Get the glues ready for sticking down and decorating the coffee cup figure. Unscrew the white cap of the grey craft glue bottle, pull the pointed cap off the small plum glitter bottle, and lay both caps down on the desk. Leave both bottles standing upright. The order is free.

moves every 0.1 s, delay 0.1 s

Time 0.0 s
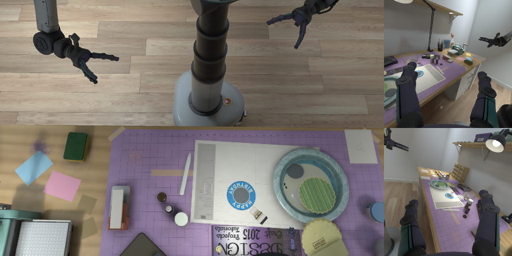C571 R442669356589507455461464415083t500450596i508549597m492549597e420622405 L562666382429507430430497571083t500550596i508451597m492451597e612611416

hold
R500501499
R501504497503499502500
R504509492507499505500
R506516487512499507500e499501489
R508522482515499510500e499503484
R509528477518499514500e499504480
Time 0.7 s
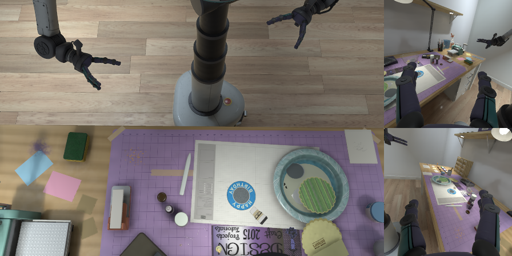C571 R444673353589517458464470412083t500450596i508549597m492549597e419622402 L562666382429507430430497571083t500550596i508451597m492451597e612611416

R510533473519501517500
R510535468518505519500
R511536464517508520500
R513535460514511520500e505512468
R515532455509515518500
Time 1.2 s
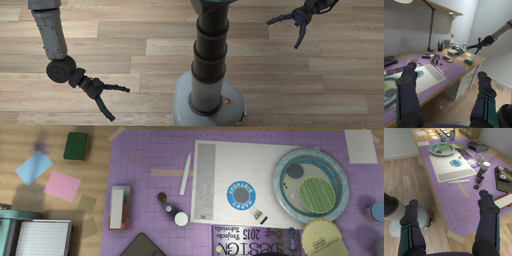C571 R449691337576555465465490407083t500450596i508549597m492549597e420624387 L562666382429507430430497571083t500550596i508451597m492451597e612611415

R518527451503519516500
R522520450497522512500
R526512450492524507500
R529504453489526501500
R530497457487526495500
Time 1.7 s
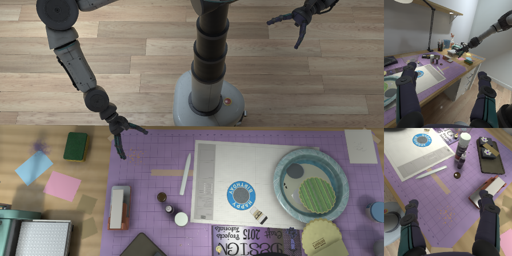C571 R459704312545571446438482424083t500450596i508549597m492549597e425634371 L562666382429507430430497571083t500550596i508451597m492451597e612611415

R531490462484525490500
R529486468483524486500e515524486
R525483476484522484500e514523489
R520484483486520483500
R517483487487516484500
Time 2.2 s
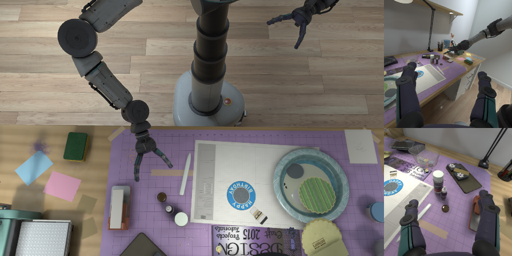C571 R473700293526549417410481460083t500450596i508549597m492549597e434646361 L562666381429507430430497571083t500550596i508451597m492451597e612611416

R512487492489513487500
R507490495492509490500
R504494497495506493500
hold
hold
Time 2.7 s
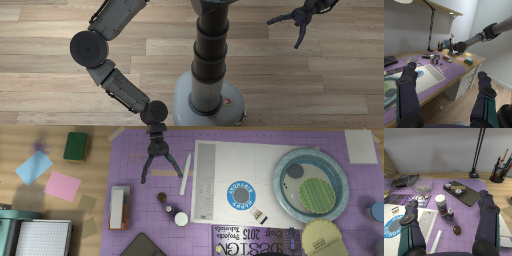C571 R480693288513526404401500486083t500450596i508549597m492549597e438651358 L562666382429507430430497571083t500550596i508451597m492451597e612611416

R500500501
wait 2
R500502500 L500502500
R500508500e500510501 L500508500e500509500
R500516500e499518501 L500516500e500516501
R500522500e499523501 L500522500e500522500
